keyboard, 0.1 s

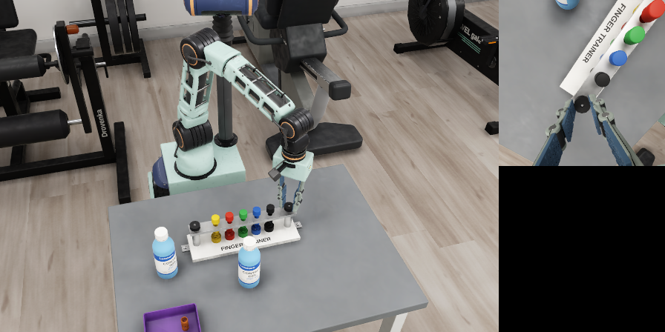R 123 1024 982, 0 100 0, -91 0 42, 27. Base. Camera 2034, 1 67 74, 100 -1 0

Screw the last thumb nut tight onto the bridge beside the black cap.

> e12 x10
